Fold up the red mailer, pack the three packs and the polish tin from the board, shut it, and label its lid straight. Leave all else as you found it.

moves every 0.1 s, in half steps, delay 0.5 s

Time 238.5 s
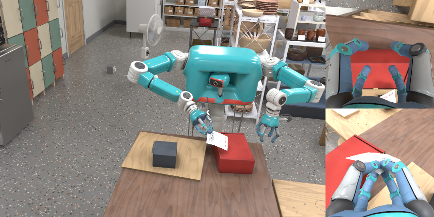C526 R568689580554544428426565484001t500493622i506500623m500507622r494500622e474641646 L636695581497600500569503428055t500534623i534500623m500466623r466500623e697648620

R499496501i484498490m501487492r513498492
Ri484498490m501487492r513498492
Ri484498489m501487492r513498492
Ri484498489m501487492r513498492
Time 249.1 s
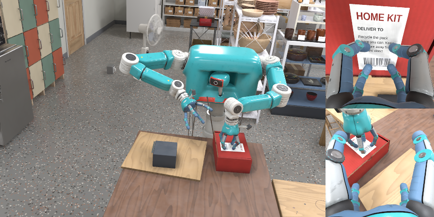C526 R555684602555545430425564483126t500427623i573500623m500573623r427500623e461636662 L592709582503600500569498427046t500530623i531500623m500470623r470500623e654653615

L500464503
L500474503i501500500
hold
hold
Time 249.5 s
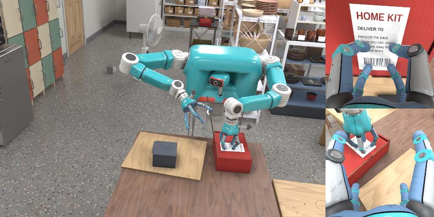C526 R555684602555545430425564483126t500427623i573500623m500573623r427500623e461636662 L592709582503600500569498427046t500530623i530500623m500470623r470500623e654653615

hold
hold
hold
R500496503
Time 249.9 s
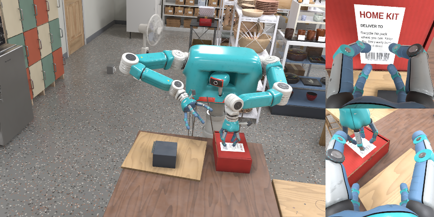C526 R555684602555545430425564483126t500427623i573500623m500573623r427500623e461636662 L591704582502600499569498427047t500530623i529500623m500470624r470500623e655651614

R500496506
hold
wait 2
L505466491500502500500t500509500i508500500m500492499r492500500
L512436481t500517500i517500500m500483499r483500500
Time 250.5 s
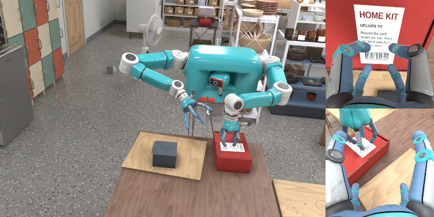C526 R555684602555545430425564483126t500427623i573500623m500573623r427500623e461635662 L591704582503600499569498427047t500530623i530500623m500470624r470500623e655651614

L515426475500504500500t500524500i524500500m500476500r476500500
L516428477t500525500i527500500m500473500r473500500
L515428475500504500500t500527500i528500500m500473500r472500500
L512432478500504500500t500517500m500481499
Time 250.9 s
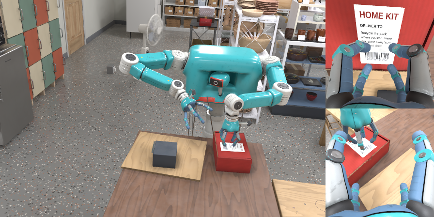C526 R555684602555545430425564483126t500427623i573500623m500573623r427500623e461635662 L592703581503600500568498427047t500530623i530500623m500469624r470500623e655651614

L508456488r490500499
L503484497500502500500t500502499
Lm500499500
hold
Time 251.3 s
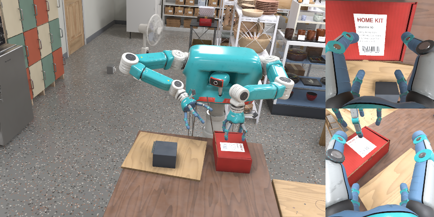C526 R555684602555545430425564483126t500427623i573500623m500573623r427500623e461635662 L595688576502600500567498426103t500559624i558500624m500442624r442500624e655642614

L500498503t500501500
hold
hold
hold
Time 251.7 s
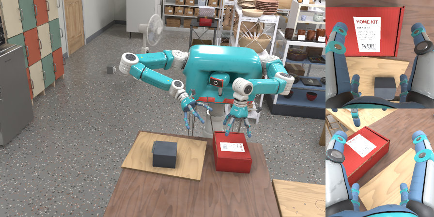C526 R555684602555545430425564483126t500427623i573500623m500573623r427500623e461635662 L596681573502600500565498424126t500572623i573500623m500428623r428500623e654637614

hold
L501498501
hold
hold
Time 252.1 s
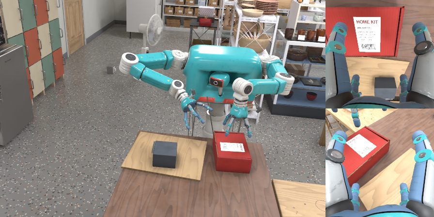C526 R555684602555545430425564483126t500427623i573500623m500573623r427500623e461635662 L596681573502600500565498424126t500573623i573500623m500427623r428500623e654637614

hold
hold
hold
hold
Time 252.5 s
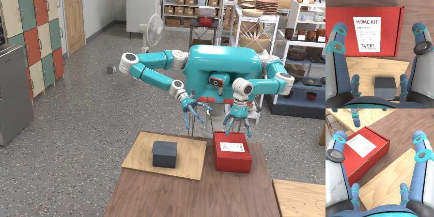C526 R555684602555545430425564483126t500427623i573500623m500573623r427500623e461635662 L596681573502600500565498424126t500573623i573500623m500427623r428500623e654637614

done
